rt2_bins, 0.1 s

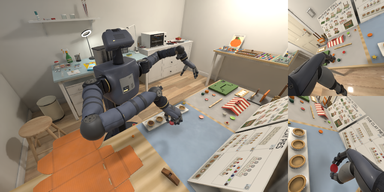R 501 -21 92, 0 0 -100, 87 49 0, 26, tips 14 25 125, 24 65 126, 6 66 125, -10 42 60, -22 40 55. L 380 450 170, 0 0 -100, -98 -21 0, 96, tips 15 12 123, 21 -106 124, 4 -106 125, -13 -107 122, -28 -104 102. Base. Camera 701 -494 621, -54 62 -57, 76 64 -3

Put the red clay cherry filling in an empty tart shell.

0 122 145 128 128 128 128 226 128 128 128 128 128 128 128 128 128 128 128 128 128 128 128 128 128 128 128 128 128 0 128 128 128 128 128 128 128 128 128 128 128 128 128 128 128 128 128 128
